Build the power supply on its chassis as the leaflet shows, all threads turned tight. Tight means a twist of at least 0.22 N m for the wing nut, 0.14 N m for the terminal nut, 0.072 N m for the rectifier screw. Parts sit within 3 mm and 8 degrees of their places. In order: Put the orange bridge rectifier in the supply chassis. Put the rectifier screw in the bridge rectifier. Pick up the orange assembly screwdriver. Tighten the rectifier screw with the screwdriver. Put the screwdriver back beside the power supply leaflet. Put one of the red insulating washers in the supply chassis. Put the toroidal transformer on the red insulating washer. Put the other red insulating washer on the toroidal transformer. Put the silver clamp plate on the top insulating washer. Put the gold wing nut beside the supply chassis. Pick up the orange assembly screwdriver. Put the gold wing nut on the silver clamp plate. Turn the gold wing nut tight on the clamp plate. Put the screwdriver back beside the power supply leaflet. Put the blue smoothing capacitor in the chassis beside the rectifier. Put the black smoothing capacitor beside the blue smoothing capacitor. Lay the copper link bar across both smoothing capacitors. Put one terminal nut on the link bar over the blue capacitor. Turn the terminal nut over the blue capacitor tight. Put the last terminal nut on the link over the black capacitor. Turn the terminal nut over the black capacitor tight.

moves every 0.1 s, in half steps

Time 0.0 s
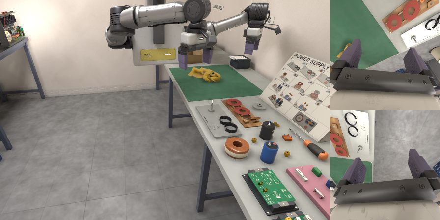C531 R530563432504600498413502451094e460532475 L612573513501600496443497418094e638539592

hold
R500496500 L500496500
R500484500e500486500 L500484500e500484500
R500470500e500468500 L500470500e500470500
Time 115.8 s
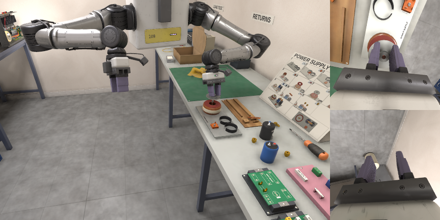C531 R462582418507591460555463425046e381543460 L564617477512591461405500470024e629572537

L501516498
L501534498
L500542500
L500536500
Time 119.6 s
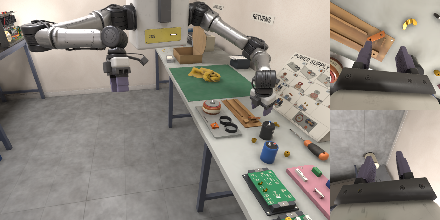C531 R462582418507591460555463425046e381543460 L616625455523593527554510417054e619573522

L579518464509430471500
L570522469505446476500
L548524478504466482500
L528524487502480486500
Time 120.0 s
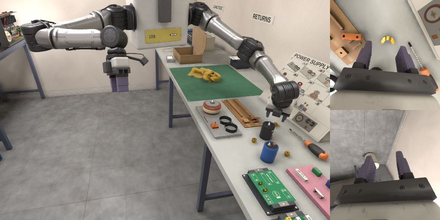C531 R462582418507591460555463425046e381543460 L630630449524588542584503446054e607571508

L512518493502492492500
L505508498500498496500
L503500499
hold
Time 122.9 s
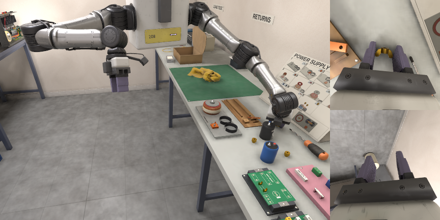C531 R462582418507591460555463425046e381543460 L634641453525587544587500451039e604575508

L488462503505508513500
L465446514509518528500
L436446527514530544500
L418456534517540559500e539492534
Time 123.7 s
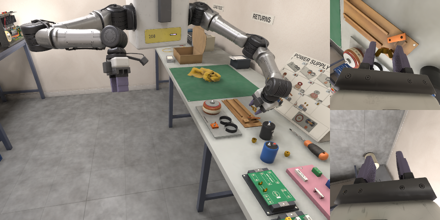C531 R462582418507591460555463425046e381543460 L608626463486583553534555423039e618569518

L419486531496540573500e522470510
L420486529492538574500e516492514
L420486529487536574500e511516523
L419488531483534574500e508530526
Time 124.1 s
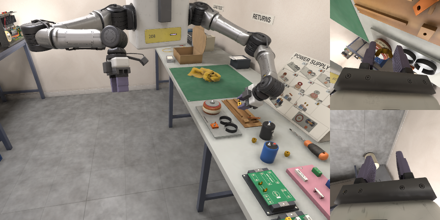C531 R462582418507591460555463425046e381543460 L592623470461573556482553417039e621567521

L417488532479534574500
L412488532475530572500
L410488533472526569500
L415492531475520559500
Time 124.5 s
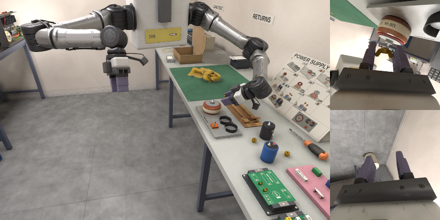C531 R462582418507591460555463425046e381543460 L574621476439558554446520418039e622574527

L427496528478514547500
L447502519484508530500
L465506512489504519500
L482504505
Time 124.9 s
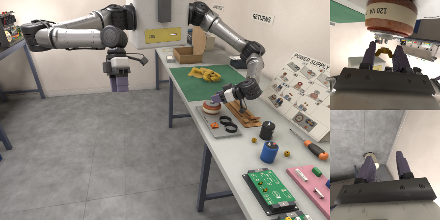C531 R462582418507591460555463425046e381543460 L564621480431551552439500421039e622580531

hold
L500500500
hold
hold
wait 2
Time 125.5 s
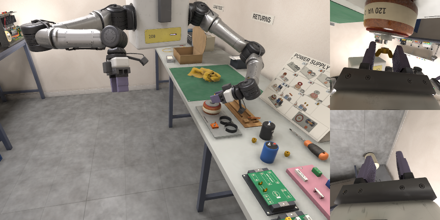C531 R462582418507591460555463425046e381543460 L564622480431551552439500420039e621581532

L500506500
L500512500
L500514500
L500512500
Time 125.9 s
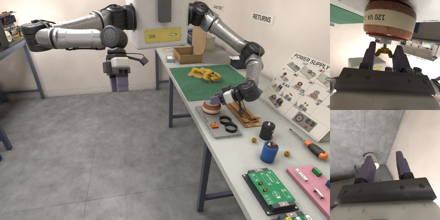C531 R462582418507591460555463425046e381543460 L564624480431550552439500421039e621581532

L500508500
hold
L497506501500500500500
hold
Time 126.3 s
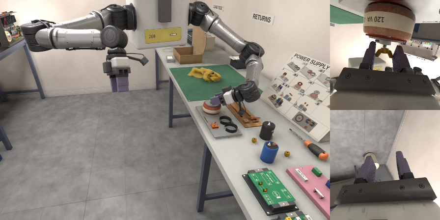C531 R462582418507591460555463425046e381543460 L564624480431550553439500421039e620582531

L499504502
L499498502
L500494500
L500498500
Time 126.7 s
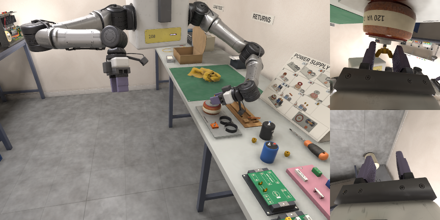C531 R462582418507591460555463425046e381543460 L564623480431550552439500421039e621581531

L503506499
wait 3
L499502502500500500510
L499502502500500500509
hold
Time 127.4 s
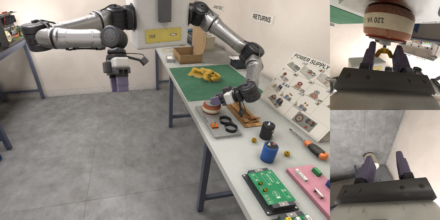C531 R462582418507591460555463425046e381543460 L564624480431550552439499420039e620582531

hold
hold
hold
hold
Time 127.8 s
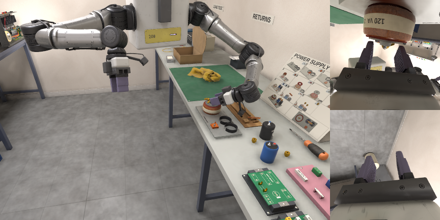C531 R462582418507591460555463425046e381543460 L564624480431550552439500421048e620582531

hold
hold
hold
hold
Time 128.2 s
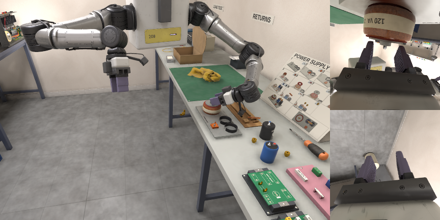C531 R462582418507591460555463425046e381543460 L564624480431550552439500421048e620582531

hold
hold
hold
L497500501487500481500
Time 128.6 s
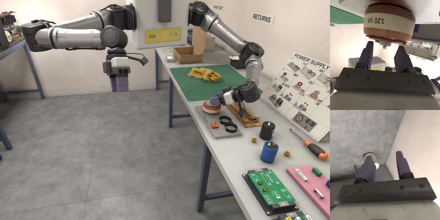C531 R462582418507591460555463425046e381543460 L564624480431550552439500421048e620582531

L495500502470500460500
L496500503458500445500
L499500502450500437500
L499498502448500431500
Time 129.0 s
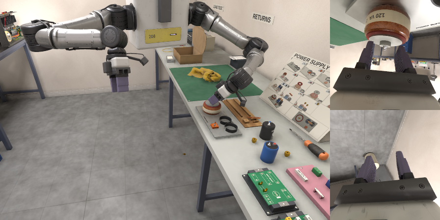C531 R462582418507591460555463425046e381543460 L563625481455582534439500421048e626575534

L500496500448500431500
L501494498454500438500
L500492500463500452500
L498494499478500472500
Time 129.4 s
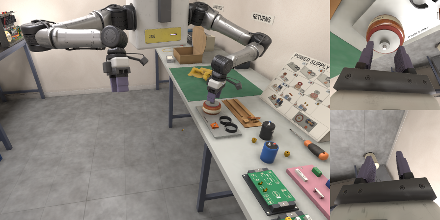C531 R462582418507591460555463425046e381543460 L563623481495600504439500421048e627569532

hold
L501500498499500497500
hold
L500500500
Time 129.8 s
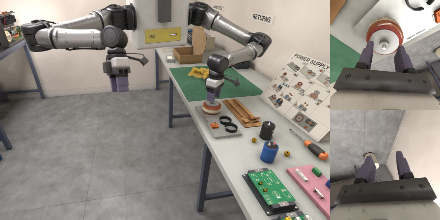C531 R462582418507591460555463425046e381543460 L563623481500600500439500421048e627569531

hold
hold
hold
hold
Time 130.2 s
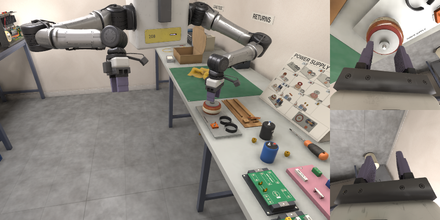C531 R462582418507591460555463425046e381543460 L563623481500600500439500421048e627569531

hold
hold
hold
R496504500503514495540
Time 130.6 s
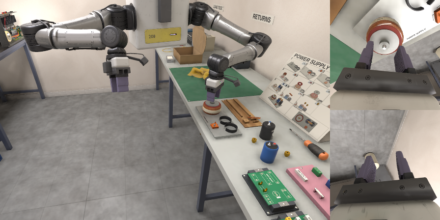C531 R462582418507591460555463425046e381543460 L563623481500600500439500421048e627569531

R491510500503532488540
R485514499507558481540
R480516500507578475540
R480516500508592468538
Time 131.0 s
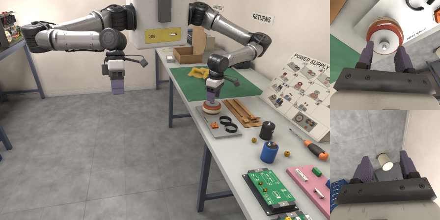C531 R460584418504592462520462410065e380545461 L563623481500600500439500421048e627569531

R480516500506600468500
R482516500506602468500
R484516501506602469500e499508502
R484516501504604469500e499504502
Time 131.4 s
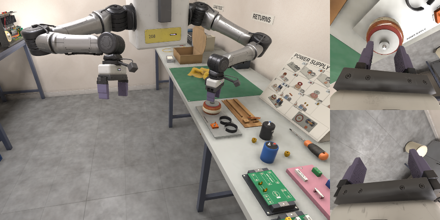C531 R456588418499594465448470420094e379547462 L563623481500600500439500421048e627569531

R482516500503604470500
R482516500500604471500
R482516500499602473500
R480518500498600475500
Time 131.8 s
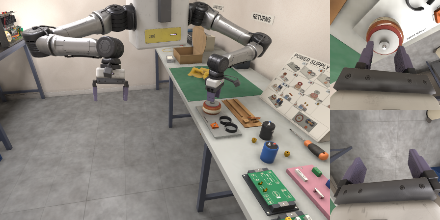C531 R452591418494595468404486477094e379549462 L563623481500600500439500421048e627569531

R480516500498592477500
R484514501497572483500
R488512501497548488500
R494506499498524495500
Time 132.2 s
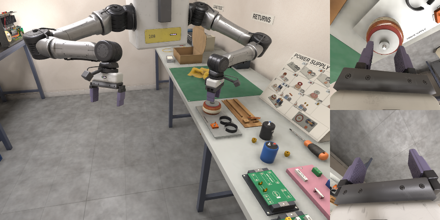C531 R449594418490595471404499529094e378551464 L563623481500600500439500421048e627569531

hold
R500500500
R500500500500500500500
hold
hold
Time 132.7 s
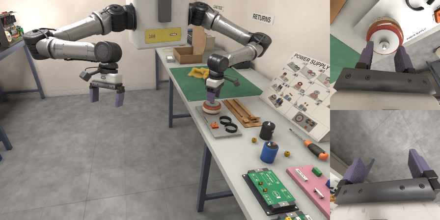C531 R448594418490595471406500533094e378551464 L563623481500600500439500421048e627569531

R500500500503490499500
R502500501506478501500
R502500501511460501500
R504500502513446500500e490488506
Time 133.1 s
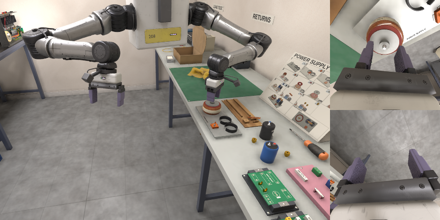C531 R449594418495597475401498513094e377551464 L563623481500600500439500421048e627569531

R501500503513438500500
R503500504513440500500
R504502502510452498500
R502500501505468498500
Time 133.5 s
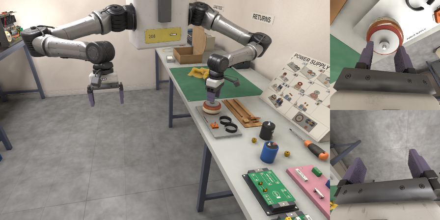C531 R449595418504598482403500475094e376549465 L563623481500600500439500421048e627569531

R500500500503484499500
hold
hold
R500500500500500500500
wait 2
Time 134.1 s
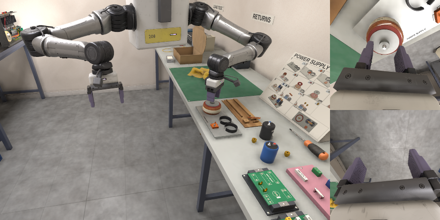C531 R449595418505598483404500471094e375549466 L563623481500600500439500421048e627569531

hold
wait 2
L507474499496504498532
L521448499490512493500
L561440493475528482500
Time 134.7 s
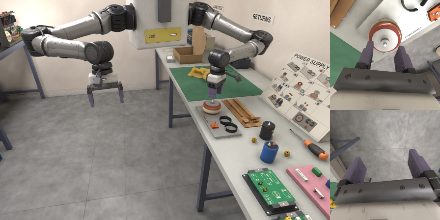C531 R449594418505598483404500471094e375549466 L566616480503600495434498424048e629566532

L596450488463544471500
L609468489461546466500
L597482490468540469500
L570500493480526477500
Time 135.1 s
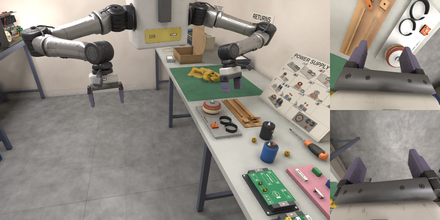C531 R449595419505598483404500471094e375549466 L586610478518593467415498448076e637558546

L543508494488514488500
L517510497494506495500
hold
hold
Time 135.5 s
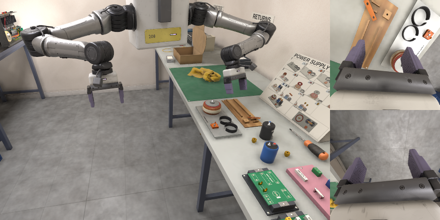C531 R449595418505598483404500471094e375549466 L590612477520591463412500452080e639558551

L500500500
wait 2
R482512509501508498500 L486498482500504500514
R463528522503518499500 L467496462497508501500e485500453
R436546538505534498500 L442494435495518502500
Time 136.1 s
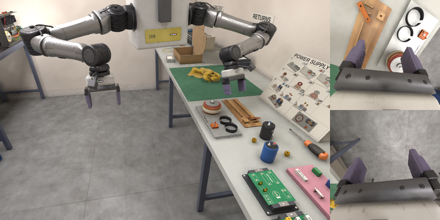C531 R445598421504599484402501479094e373549469 L586611472518590461411499455084e638558547

R421558547505548498500 L426492417490526502500
R408568554508562497500 L417492404488534501500
R406568555508570497500 L414492402486538502500e455508417
R405568557507578499500 L413490399482542500500e453504421
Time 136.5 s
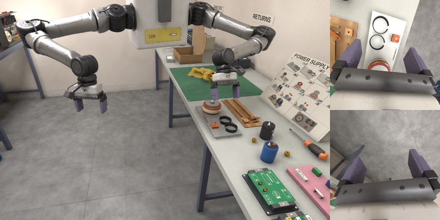C531 R426612433500599488403503524094e363544481 L569610453506587451402495479094e630560530

R406568555506578501500 L414488400480542500500e453504427
R407568556506574501500 L414490402478542499500e450506432
R408566554504568502500 L414490402478542499500e445506434
R420558548502556501500 L414488400478538496500e438504433
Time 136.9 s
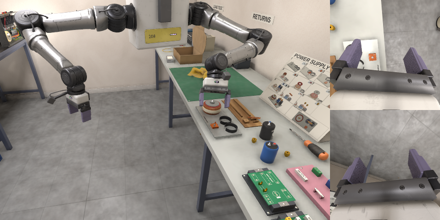C531 R407626444494600493428501569094e357538492 L551608433491579439401495509094e619561515

R436546538502540501500 L417488404478534496500e434502434
R455532525502524501500 L428490418482526496500e441500446
R470522517502512501500 L443494433487518499500e448500456
R485510508500506500500 L462494453492510498500
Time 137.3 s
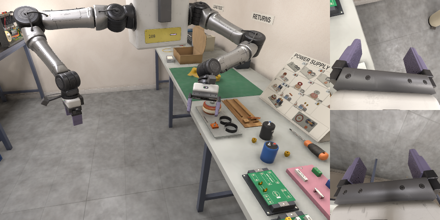C531 R398632449493600495439500580094e355535495 L537606417482572433403499525094e606561503

L475498468494506499500
L487498485
hold
hold
L502500501
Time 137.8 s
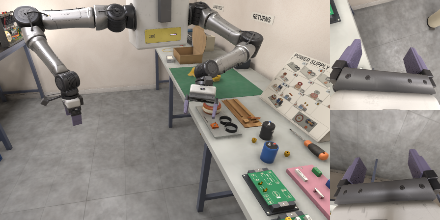C531 R398632449493600495440500580094e355535496 L534606414481571432404500527094e602561500

hold
hold
L524500505502500501460
L554502512504498500460
L591502518507494499460
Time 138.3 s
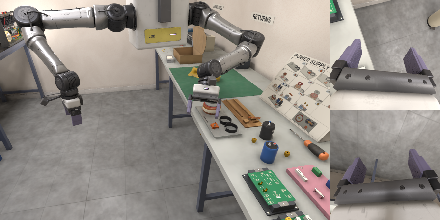C531 R398632449493600495440500580094e355535496 L539606415481571433404499527094e606561503

L612502524509490500500e564478548
L626502528511488501460e566474553
L630504528513488500500e562472556
L630506528513486500500e557474558
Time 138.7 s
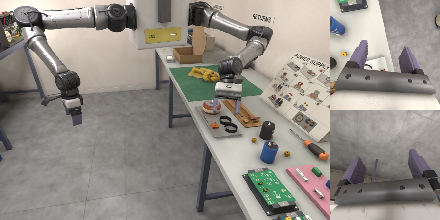C531 R398632449494600495440500580094e355535496 L564606420486576437402498519065e619556513

L630504528513484500500
L632504529515484501500
L632504529516484499500
L630502530516484499500
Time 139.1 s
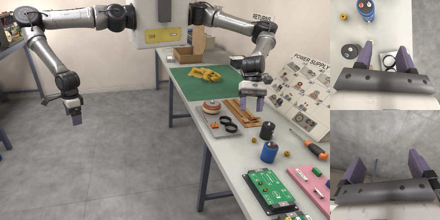C531 R398632449494600495440500580094e355535496 L591607426493582444400497508053e628552524

L630502530514482498500
L632504529514482498500e523482535
L630504528512484497500
L630502528512486499500
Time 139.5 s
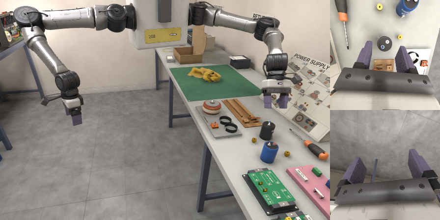C531 R398632449494600495440500580094e355535496 L618608432500588452400498496053e633549532

R500500500 L626502528510486498500
L613502527508488497500
L592502521505492498500
L564502515503494499500
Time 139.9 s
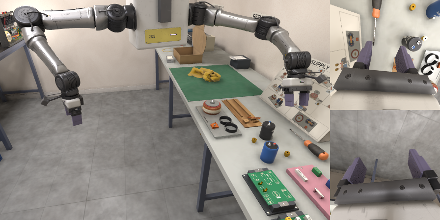C531 R398632449494600495440500580094e355535496 L641608437505590457401499488053e636549537

L542502509503496499500
L520500505
L506500501
hold
